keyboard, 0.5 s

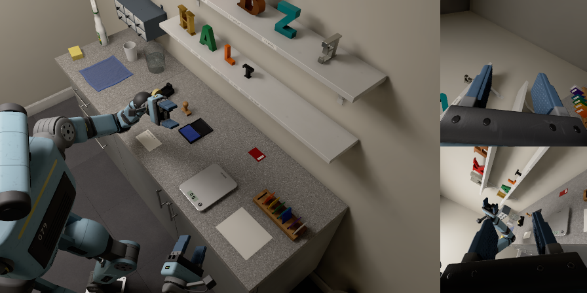R -79 961 430, 30 -5 95, 65 74 -17, 53. L -168 919 880, 69 -26 -67, 3 94 -33, 60. Camera 1417, 0 78 63, 100 0 0

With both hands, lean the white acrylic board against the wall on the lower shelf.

R> d18 f98 w15 i5 e2 j9 x9 L> d32 f115 s35 i19 q7 l17
